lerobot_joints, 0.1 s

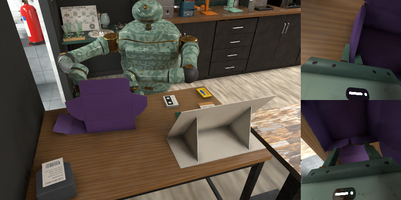R joints 96 43 -74 92 124 -122 -19, 578 -249 91, 2 0 -100, 95 30 2, 78. L joints 100 7 -95 100 101 -112 147, 505 -19 35, 33 9 -94, 28 -96 1, 10. Torso joints 192. Base. Camera 1403 231 739, -82 -15 -55, -17 99 -1
{"right_j1.pos": 95.6, "right_j2.pos": 43.5, "right_j3.pos": -74.0, "right_j4.pos": 91.6, "right_j5.pos": 124.1, "right_j6.pos": -121.7, "right_j7.pos": -19.0, "right_grip.pos": 71, "left_j1.pos": 99.6, "left_j2.pos": 7.1, "left_j3.pos": -94.7, "left_j4.pos": 99.9, "left_j5.pos": 101.3, "left_j6.pos": -112.2, "left_j7.pos": 146.9, "left_grip.pos": 9, "t1.pos": 192.3, "forward.pos": 0.0, "left.pos": 0.0, "turn_left.pos": 0.0}

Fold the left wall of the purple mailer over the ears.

{"right_j1.pos": 94.9, "right_j2.pos": 42.8, "right_j3.pos": -74.5, "right_j4.pos": 90.3, "right_j5.pos": 123.8, "right_j6.pos": -121.8, "right_j7.pos": -19.5, "right_grip.pos": 72, "left_j1.pos": 98.1, "left_j2.pos": 7.8, "left_j3.pos": -95.3, "left_j4.pos": 99.8, "left_j5.pos": 99.4, "left_j6.pos": -111.4, "left_j7.pos": 145.9, "left_grip.pos": 7, "t1.pos": 190.9, "forward.pos": -0.1, "left.pos": 0.1, "turn_left.pos": 0.0}
